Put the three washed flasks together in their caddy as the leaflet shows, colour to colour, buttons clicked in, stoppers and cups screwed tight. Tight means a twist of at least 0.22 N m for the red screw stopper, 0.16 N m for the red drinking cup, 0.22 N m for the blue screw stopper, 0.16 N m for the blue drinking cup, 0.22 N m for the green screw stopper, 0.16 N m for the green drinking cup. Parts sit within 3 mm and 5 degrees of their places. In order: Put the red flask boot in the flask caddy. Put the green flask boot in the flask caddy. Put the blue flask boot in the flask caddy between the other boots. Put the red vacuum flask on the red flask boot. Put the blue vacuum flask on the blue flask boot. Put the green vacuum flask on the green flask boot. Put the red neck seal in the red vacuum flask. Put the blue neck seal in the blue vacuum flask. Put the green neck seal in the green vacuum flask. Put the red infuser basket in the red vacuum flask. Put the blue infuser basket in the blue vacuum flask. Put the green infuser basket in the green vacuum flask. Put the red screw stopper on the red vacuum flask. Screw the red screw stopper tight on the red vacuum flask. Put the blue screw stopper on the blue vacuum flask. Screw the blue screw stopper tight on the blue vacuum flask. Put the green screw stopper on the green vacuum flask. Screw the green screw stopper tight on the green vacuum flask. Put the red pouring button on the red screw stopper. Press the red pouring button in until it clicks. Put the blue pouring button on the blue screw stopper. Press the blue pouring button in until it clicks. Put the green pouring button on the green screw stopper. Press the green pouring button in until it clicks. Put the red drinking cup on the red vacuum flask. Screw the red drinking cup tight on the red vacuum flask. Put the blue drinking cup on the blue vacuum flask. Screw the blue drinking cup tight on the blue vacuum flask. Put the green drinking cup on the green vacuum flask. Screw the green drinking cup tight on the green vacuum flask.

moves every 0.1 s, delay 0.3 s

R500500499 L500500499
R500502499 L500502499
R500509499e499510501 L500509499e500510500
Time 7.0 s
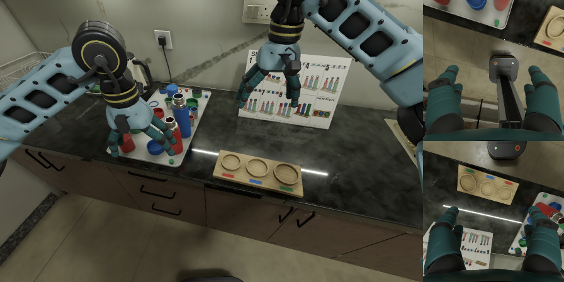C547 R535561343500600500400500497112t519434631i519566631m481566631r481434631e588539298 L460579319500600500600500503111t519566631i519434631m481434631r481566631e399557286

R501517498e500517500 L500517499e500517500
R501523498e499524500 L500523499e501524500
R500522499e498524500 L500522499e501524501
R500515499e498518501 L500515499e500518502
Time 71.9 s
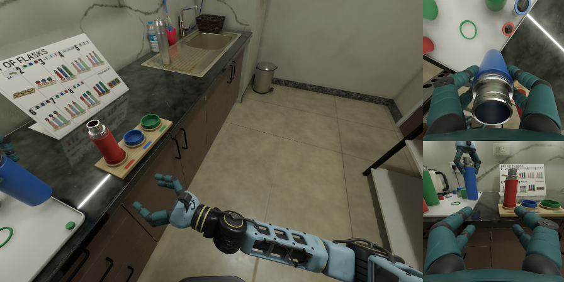C547 R461607302409500540540500591069t519458631i519543632m481542631r481457632e586612261 L385582308499600500480500598043t519529630i519469631m481469631r481529631e374549236

L571491525500498499500e517508559
L569491528500498499500e521496558
Re500499501 L566491533500498500500e526486555
L559491540501498500500e531478552
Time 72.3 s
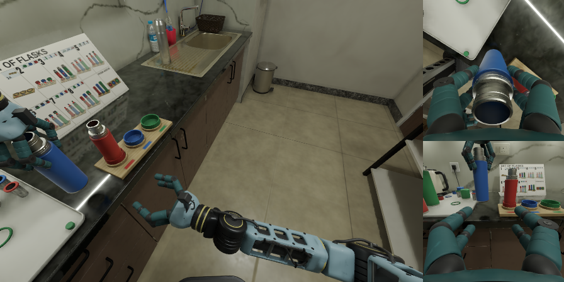C547 R461607301409500540540500591069t519458631i519543632m481542631r481457632e586612261 L410579317500600500477500597043t519529630i519469631m481469631r481529631e378555255

L549492546501498500500e533474546
L533493552501498499500e534472539
L517494556501498499500e534475533
L499496559502498500500e535483531
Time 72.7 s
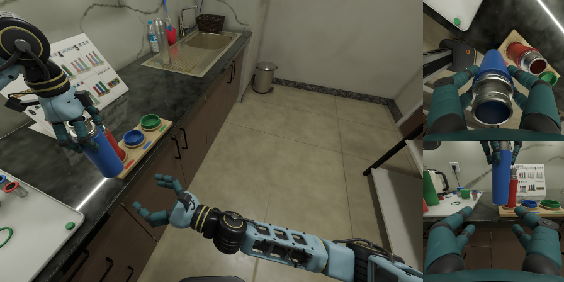C547 R461607301409500540540500591069t519458631i519543632m481542631r481457632e586612262 L429577329499600499475501597043t519529630i519469631m481469631r481529631e388549275

L486499559502498500500e535489527
L478503552502498500500
L475505542
L478506528
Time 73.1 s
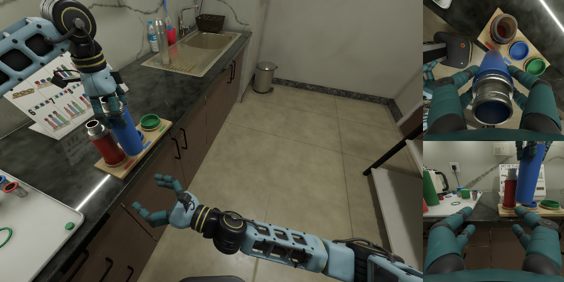C547 R461607301409500540540500591069t519458631i519543632m481542631r481457632e586612261 L434575352500600498472502596043t519529630i519469631m481469631r481529631e401542287

L484507517
L491505508
hold
hold
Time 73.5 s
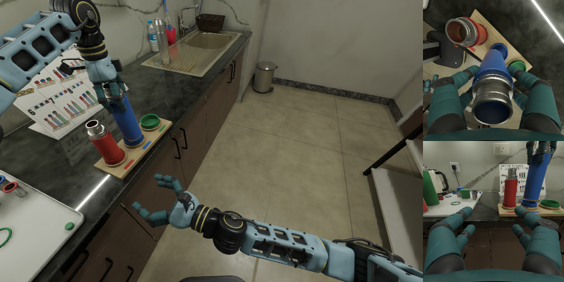C547 R461607301409500540540500591069t519458631i519543632m481542631r481457632e586612261 L427577363501600499471501596043t519529630i519469631m481469631r481529631e409541292

hold
hold
hold
hold
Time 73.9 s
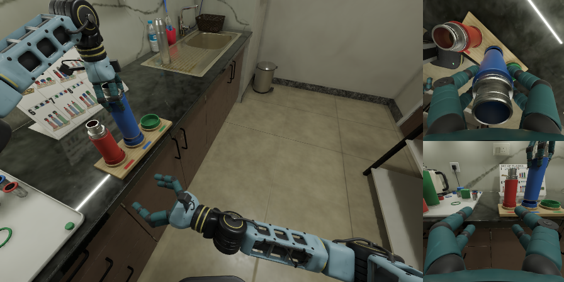C547 R461607301408500540540500592069t519458631i519543632m481542631r481457632e586612261 L425578365500600500471500596043t519529630i519469631m481469631r481529631e409541292

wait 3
L500502498
L500507498
L500511498
L500514498
L500515498
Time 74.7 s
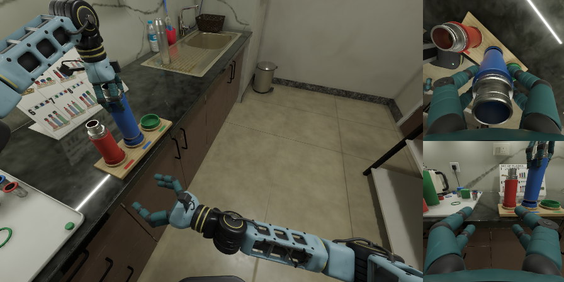C547 R461607301408500540540500592069t519458631i519543632m481542631r481457632e586612261 L425580365500600500471500596043t519529630i519469631m481469631r481529631e409542292

L501514498
L501511499
L501507499
L501503499
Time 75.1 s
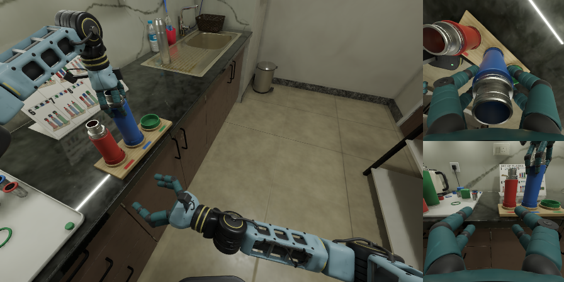C547 R461607301408500540540500592069t519458631i519543632m481542631r481457632e586612261 L425586365500600500471500596043t519529630i519469631m481469631r481529631e407544291

hold
hold
hold
Lt500491498i500516496m500515497r500485496
Lt500499500i500499500m500499500r500499500
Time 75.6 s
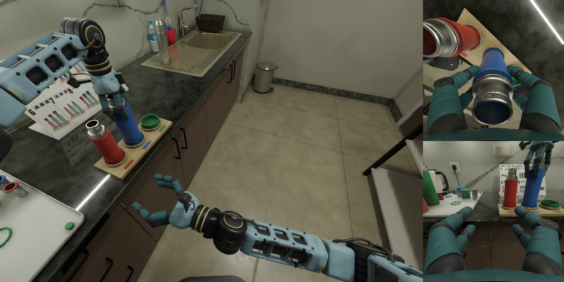C547 R461607301408500540540500592069t519458631i519543632m481542631r481457632e586612261 L425587365500600500471500596044t519529630i519469631m481469631r481530631e407545292

Lt500502500i500498500m500498500r500502500
Lt500504500i500496500m500496500r500504500
Lt500511500i500491500m500490500r500511500
Lt499525499i500476499m500476499r500525499
Lt499521500i500481500m500481500r500522500
Lt499513500i500487500m500488500r500514500
Lt500503501i500496500r500504500
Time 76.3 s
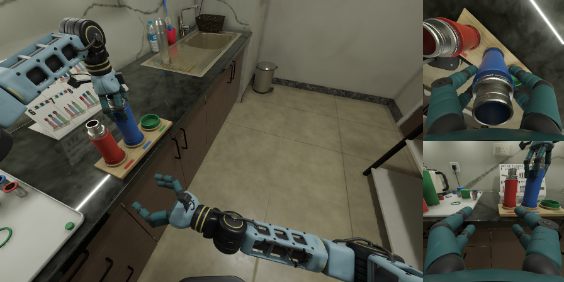C547 R461607301408500540540500592069t519458631i519543632m481542631r481457632e586612261 L425588365500600500471500596065t519541631i519459631m481458631r481540631e407545292

hold
hold
hold
L501493498
L501484498
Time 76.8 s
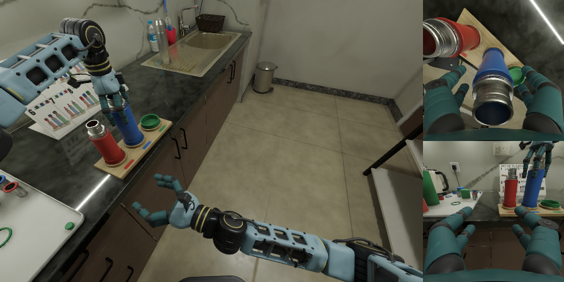C547 R461607301408500540540500592069t519458631i519543632m481542631r481457632e586612261 L425587365500600500471500596091t519554631i519447631m481446631r481554631e407545292

L501473498
L501464499
L501459499
L501459499
L498464493
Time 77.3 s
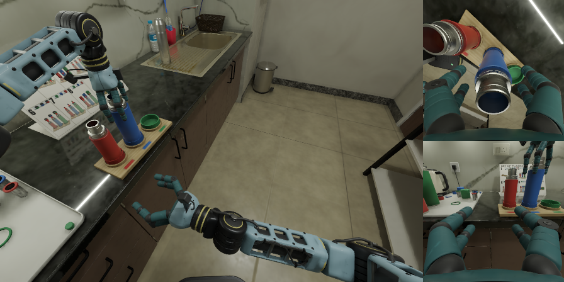C547 R461607301408500540540500592069t519458631i519543632m481542631r481457632e586612261 L425579365500600500471500596091t519554631i519447631m481446631r481554631e408542292

L493473484
L485482470e470493480
L475490455e453495466
L467499443e444499453
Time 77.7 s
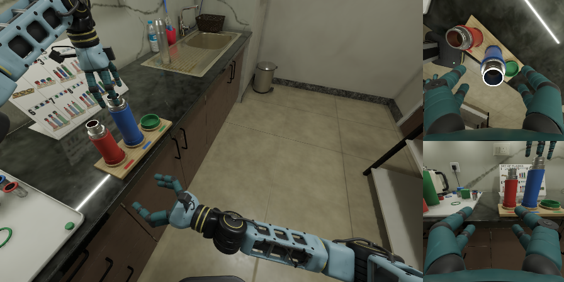C547 R461607301408500540540500592069t519458631i519543632m481542631r481457632e585612261 L424566363500600500471500596091t519554631i519447631m481446631r481554631e410536291

L463509437e445508447
L461517436e450517443
L460522436e457522441
L460523437e464523438
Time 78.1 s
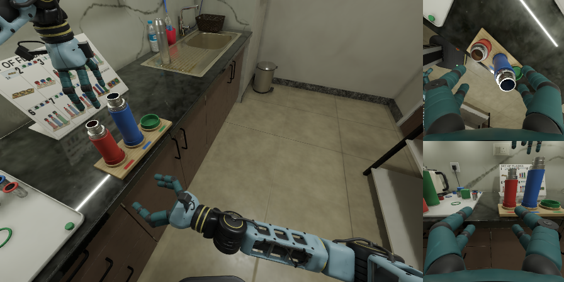C547 R461607301408500540540500592069t519458631i519543632m481542631r481457632e586612261 L415565348499600502471498596091t519554631i519447631m481446631r481554631e391536276

L460522436498499500500
L461519435
L461516434
L461510433
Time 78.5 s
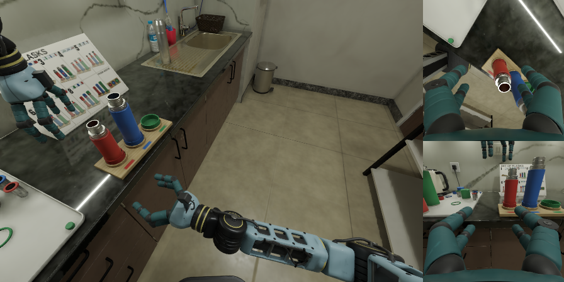C547 R461607301408500540540500592069t519458631i519543632m481542631r481457632e586612261 L399573323500600502471498596091t519554631i519447631m481446631r481554631e377544254

L461504432
Re499500501 L461496434e504514440
Re501500501 L461486438e509498443
Re500500501 L461476441e513482447
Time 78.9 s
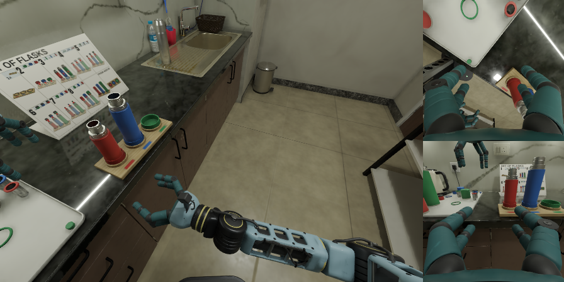C547 R461607301408500540540500592069t519458631i519543632m481542631r481457632e586612262 L385578300500600501471499596091t519554631i519447631m481446631r481553631e374553230

L461468442e516472452
L461466441e521466453
L461471439e528462452
L463480439e533460455
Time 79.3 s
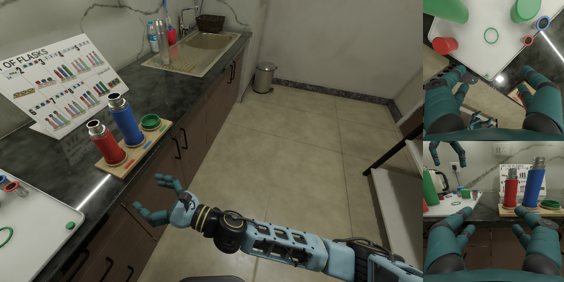C547 R461607302408500540540500592069t519458631i519543632m481542631r481457632e586612262 L372572281501600501471499596091t519554631i519447631m481446631r481553631e378550210

L468490441e535464461
L474498450e529477470
L482504463
L489506478
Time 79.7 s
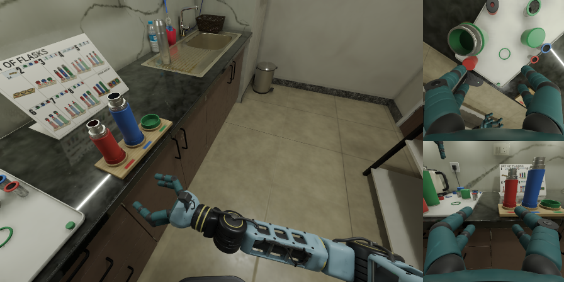C547 R461607302408500540540500592069t519458631i519543632m481542631r481457632e586612262 L357563257501600500471500596091t519554631i519447631m481446631r481553631e389536194

L496505490
hold
hold
hold
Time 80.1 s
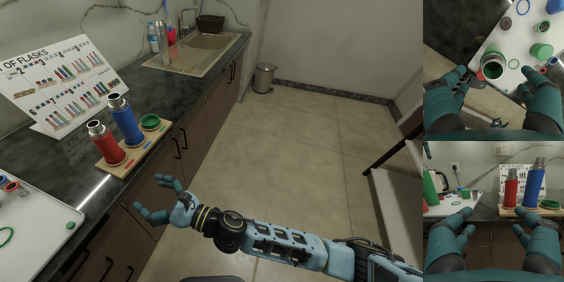C547 R461607302408500540540500592069t519458631i519543632m481542631r481457632e586612262 L352565247500600500471500596091t519554631i519447631m481446631r481553631e394535189

hold
L501512501t500496500i500505500m500504500r500495500
L500524502m500505500
L501531502t500496500i500505500r500495500
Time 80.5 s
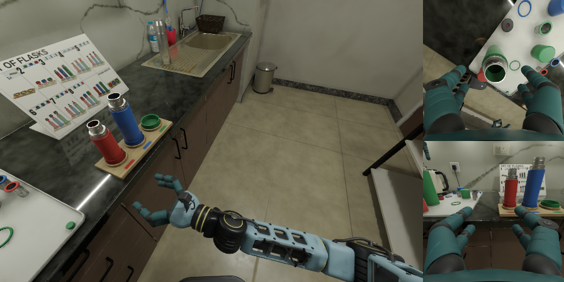C547 R461607302408500540540500592069t519458631i519543632m481542631r481457632e586612262 L352565247500600500471500596091t519554631i519447631m481446631r481553631e394535188

L501531501t500496500i500505500m500505500r500495500
L501530500t500496500i500505500m500505500r500495500
L501528499t500496500i500505500m500505500r500495500
L501524499t500496500i500505500m500505500r500495500
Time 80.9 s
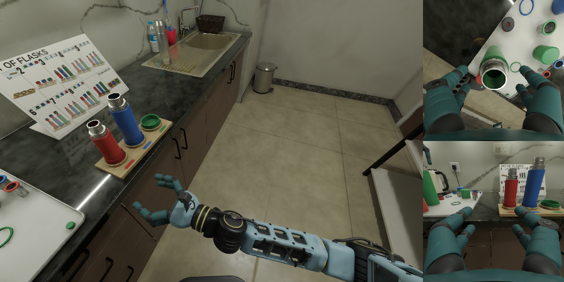C547 R461607302408500540540500592069t519458631i519543632m481542631r481457632e586612262 L351574248500600500471500596082t519550631i519451631m481451631r481549631e395537187

L502518499t500496500i500505500m500505500r500495500
L502510500t500496500i500505500m500505500r500495500
L501504500t500496500i500505500m500505500r500495500
Lt500495500i500505500m500505500r500495500
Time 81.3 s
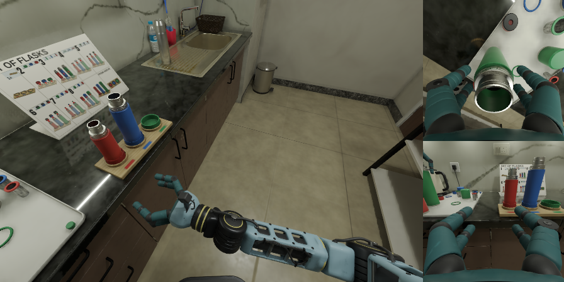C547 R461607302408500540540500592069t519458631i519543632m481542631r481457632e586612262 L352585248500600500470500596071t519544631i519457631m481456631r481543631e395538186

Lt500495500i500505500m500505500r500495500
Lt500495500i500505500m500505500r500495500
Lt500495500i500505500m500505500r500495500
Lt500495500i500501500m500505500r500499500
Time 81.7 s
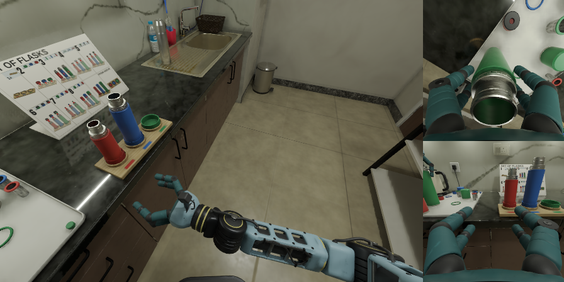C547 R461607302408500540540500592069t519458631i519543632m481542631r481457632e586612262 L351586248500600500470500596060t519539631i519462631m481462631r481538631e395539186

Lt500495500m500500499
Lt500493499i500511499m500511499r500489499
L501498499t500486497i500524495m500523495r500476495
L501494499t500480495i500533491m500533491r500468491
L501489499
L502484499e498501502
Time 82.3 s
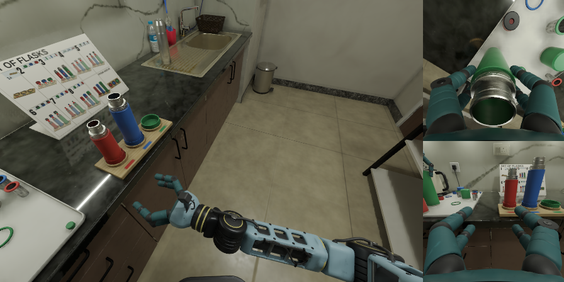C547 R461607302408500540540500592069t519458631i519543632m481542631r481457632e586612262 L352586248500600500471500596052t519534631i519465631m481466631r481535631e395538186

L502482499
L501485500
hold
hold
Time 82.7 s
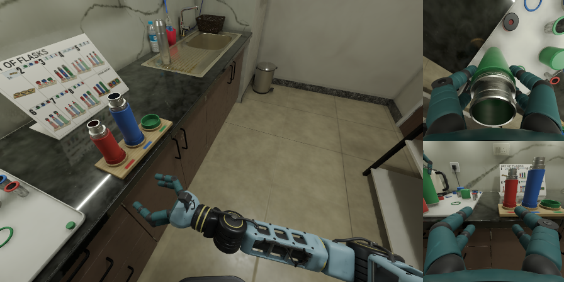C547 R461607302408500540540500592069t519458631i519543632m481542631r481457632e586612262 L352581248500600500471500596051t519533631i519466631m481466631r481534631e395538186

hold
L504491506
L507484514
L515475527
L523470538
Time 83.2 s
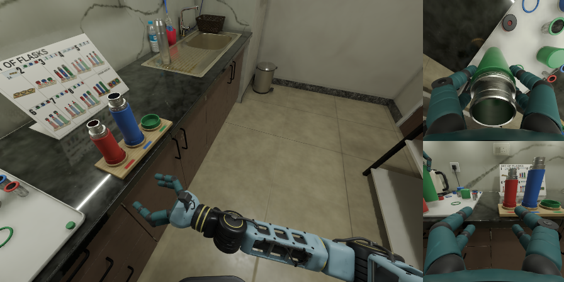C547 R461607302408500540540500592069t519458631i519543632m481542631r481457632e586612262 L352580248500600500470500596051t519533631i519465631m481466631r481534631e395538187

L534464542e487483524
L542463541e490479524
L545467532e498474518
L542475523e501478512
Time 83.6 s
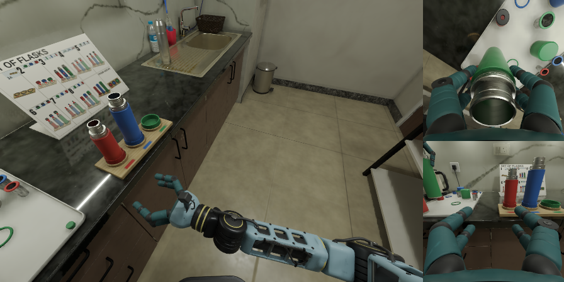C547 R461607302409500540540500591069t519458631i519543632m481542631r481457632e586612262 L357571259500600500470500596051t519533631i519466631m481466631r481534631e390534194

L531488514e502486506
L519498507
L509502503
hold
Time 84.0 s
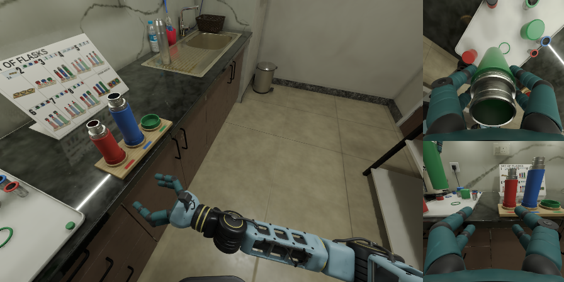C547 R461607302409500540540500591069t519458631i519543632m481542631r481457632e586612262 L372560270499600499470500596051t519533631i519466631m481466631r481534631e389526199

hold
hold
hold
hold
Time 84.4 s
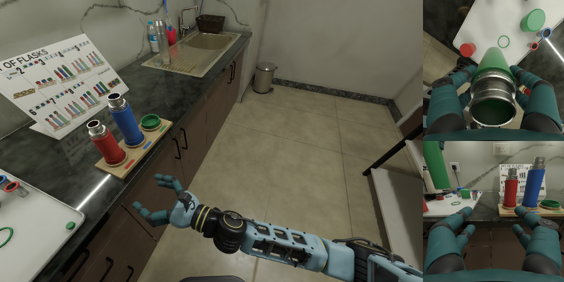C547 R461607302408500540540500592069t519458631i519543632m481542631r481457632e586612262 L375561272500600500470500596051t519533631i519466631m481466631r481534631e390526199

B502503500
B509512500
B518524500
L497502502 B527534500
B533541499
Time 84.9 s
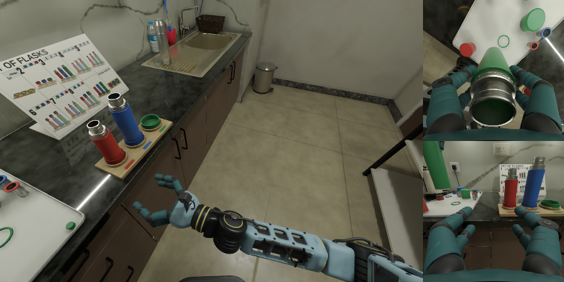C547 R461607302408499540540500592069t519458631i519543632m481542631r481457632e584612263 L374560272500600500470500596051t519533631i519466631m481466631r481534631e388526200

B535545499
B534545500
B530540500
B524531500
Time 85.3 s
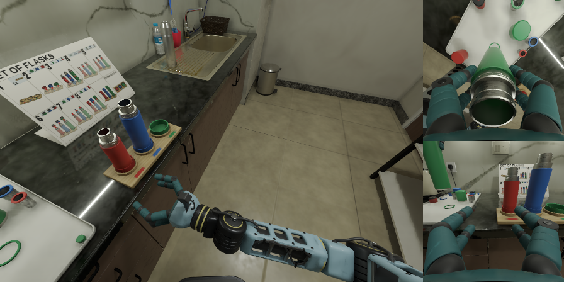C547 R461607302408500540540500592069t519458631i519543632m481542631r481457632e583612264 L375561271500600500470500596051t519533631i519466631m481466631r481534631e387526201

B516520499
hold
hold
hold
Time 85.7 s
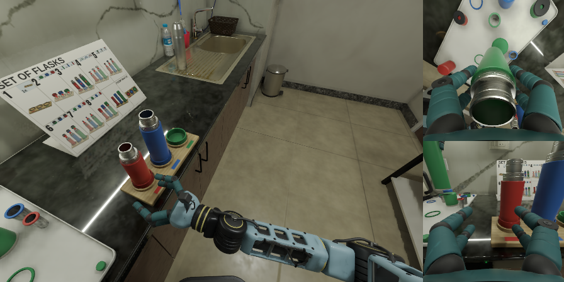C547 R462608301408500540540500592069t519458631i519543632m481542631r481457632e587612261 L376561271500600500470500596051t519533631i519466631m481466631r481534631e391526199

hold
hold
hold
hold
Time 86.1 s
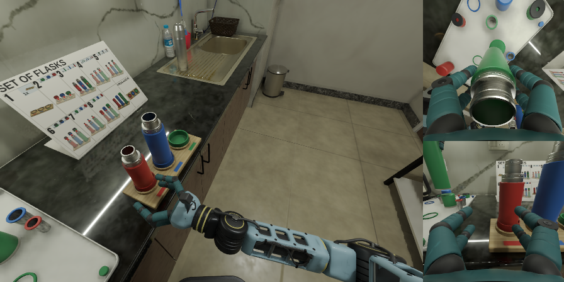C547 R461607302408499540540500592069t519458631i519543632m481542631r481457632e585612262 L375561271500600500470500596051t519533631i519466631m481466631r481534631e389526200

hold
Lt499482496i501532490m501531491r501470491
hold
hold
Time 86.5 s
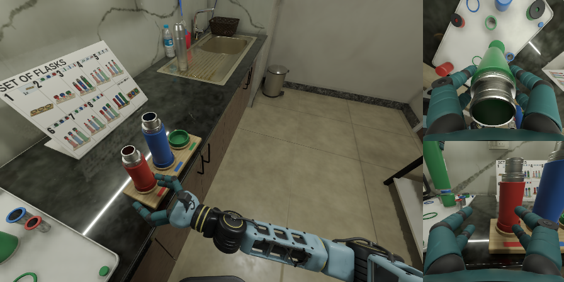C547 R461607302408500540540500592069t519458631i519543632m481542631r481457632e586612262 L375561271500600500470500596051t519533631i519466631m481466631r481534631e390526199

Li501531491m501531491r501470491
Le493512502
Le488521505
Li501531491m501531491r501470491e485527507
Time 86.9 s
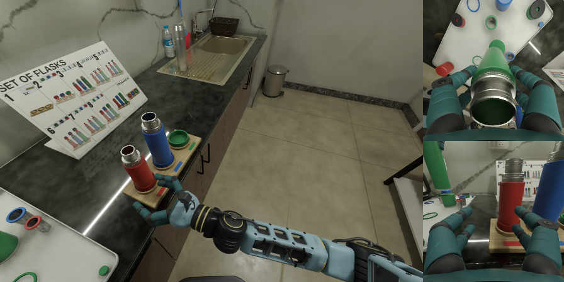C547 R461607302408500540540500592069t519458631i519543632m481542631r481457632e586612262 L375561271500600500470500596051t519533631i519466631m481466631r481534631e390526199

Li501531490m501531490r501470491
Li501531490m501531490r501470491e494511503
Li501531490m501531490r501470491
Li501531491m501530491r501470491
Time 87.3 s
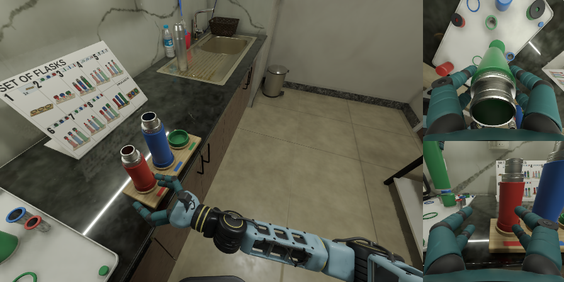C547 R461607302408500540540500592069t519458631i519543632m481542631r481457632e586612262 L375561271500600500470500596051t519533631i519466631m481466631r481534631e386533201

Li501531491m501530491r501470491
Li501531491m501530491r501470491
Li501531491m501530491r501470491
L507498498i501531491m501530491r501470491
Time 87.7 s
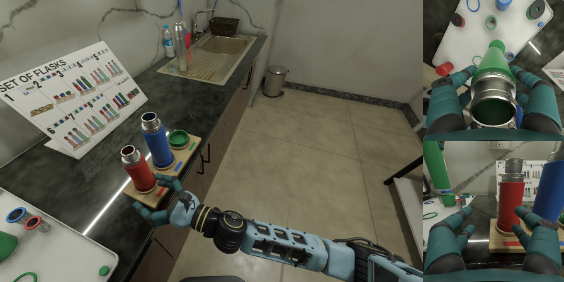C547 R461607302408500540540500592069t519458631i519543632m481542631r481457632e586612262 L375561271500600500470500596051t519533631i519466631m481466631r481534631e385535201

L515499497i501531491m501530491r501470491e507490494
L527501496i501531491m501530491r501470491e513483489
L539504496i501531491m501530491r501470491e516480486
L547510497i501531491m501530491r501470491e513486489
L548516500i501531491m501530491r501470491e506494494
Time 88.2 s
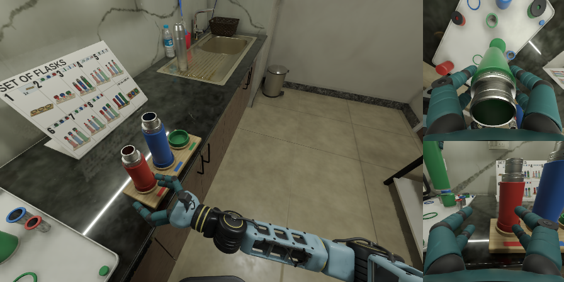C547 R461607302408500540540500592069t519458631i519543632m481542631r481457632e586612262 L381562271499600500470500596051t519533631i519466631m481466631r481534631e387532199

L545524507i501531491m501530491r501470491
L542531515i501531491m501530491r501470491
L538534524i501531491m501530491r501470491
L533533532i501531491m501530491r501470491
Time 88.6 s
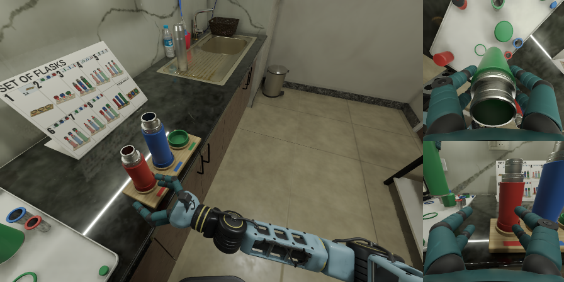C547 R461607302408500540540500592069t519458631i519543632m481542631r481457632e586612262 L397569272499600500470500596051t519533631i519466631m481466631r481534631e390528197

L528524539i501531491m501530491r501470491
L525515544i501531491m501530491r501470491e471523564
L522506547i501531491m501530491r501470491e471545574
L518501547i501531491m501530491r501470491e478573582
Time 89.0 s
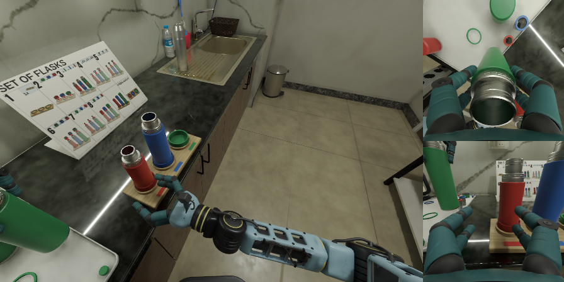C547 R461608302409500540540500591069t519458631i519543632m481542631r481457632e586612262 L407579282499600499471500596051t519533631i519466631m481466631r481534631e382529211

Re500500501 L515499546501499499500i501531491m501530491r501470491e492583584
L513497547i501531491m501530491r501470491e505562576
L514493550i501531491m501530491r501470491e513526566
L514490552i501531491m501530491r501470491e516500556
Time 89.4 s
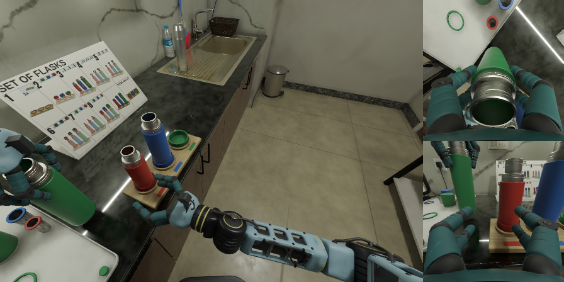C547 R461607301409500540540500591069t519458631i519543632m481542631r481457632e586612262 L413580301501600499470501595051t519533631i519466631m481466631r481534631e374550238

L515486557i501531491m501530491r501470491e519487554
L517483563i501531491m501530491r501470491e525482556
Re500501501 L521480568i501531491m501530491r501470491e533478557
L526478569i501531491m501530491r501470491e540471554
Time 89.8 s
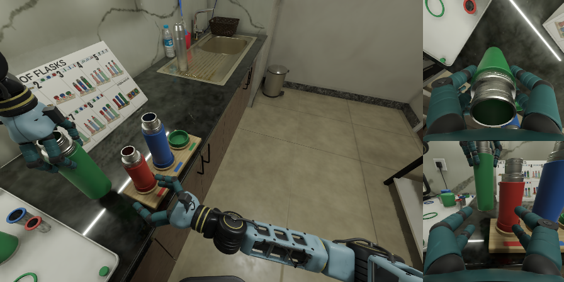C547 R461608301409500540540500591069t519458631i519543632m481542631r481457632e586612261 L417578318501600498470502595051t519533631i519466631m481466631r481534631e379556260

L533481566i501531491m501530491r501470491e545463548
L541484561i501531491m501530491r501470491e551460543
L549488554i501531491m501530491r501470491e555465536
L556492545i501531491m501530491r501470491e560474534
